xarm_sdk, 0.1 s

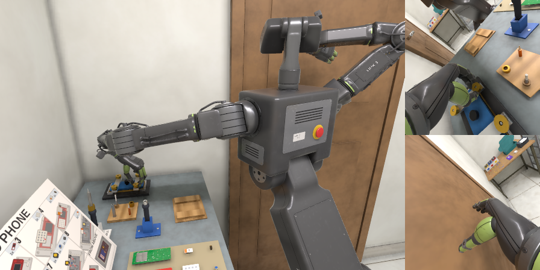R 218 -383 585, 82 -55 -15, -57 -80 -20, 96, tips 15 -12 123, 21 106 124, 4 106 125, -13 107 122, -28 104 102. L 426 435 59, 0 -1 -100, 57 82 -1, 14, tips 13 -33 123, 24 -65 126, 6 -57 123, -10 -43 56, -22 -42 51. Base. Camera -529 609 578, 84 -45 -32, -48 -88 -2
right.set_servo_cartesian([217.8, -382.8, 585.2, -125.7, -75.6, -89.1])
right.set_gripper_position(850)
right.move_thumb(14.9, -12.0, 123.1)
right.move_index(21.1, 105.7, 124.2)
right.move_middle(3.9, 106.3, 125.3)
right.move_ring(-12.5, 106.7, 121.6)
right.move_little(-28.1, 104.4, 102.2)
left.set_servo_cartesian([425.5, 435.2, 58.9, -179.5, 0.6, 145.2])
left.set_gripper_position(120)
left.move_thumb(13.2, -32.7, 123.0)
left.move_index(23.9, -65.3, 125.7)
left.move_middle(5.7, -57.1, 123.4)
left.move_ring(-9.7, -43.1, 55.6)
left.move_little(-22.0, -41.7, 50.6)
base.move(0.0, 0.0, 0.0)

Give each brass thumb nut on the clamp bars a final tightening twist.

right.set_servo_cartesian([217.5, -382.7, 585.2, -125.8, -75.5, -89.1])
left.set_servo_cartesian([423.2, 437.0, 58.4, -179.9, 0.3, 146.9])
left.set_gripper_position(0)
left.move_thumb(15.2, -44.1, 120.0)
left.move_index(22.9, -55.8, 123.2)
left.move_middle(5.8, -55.3, 123.0)
left.move_ring(-9.8, -43.3, 55.5)
left.move_little(-21.5, -41.3, 51.0)
base.move(0.0, 0.1, 0.0)
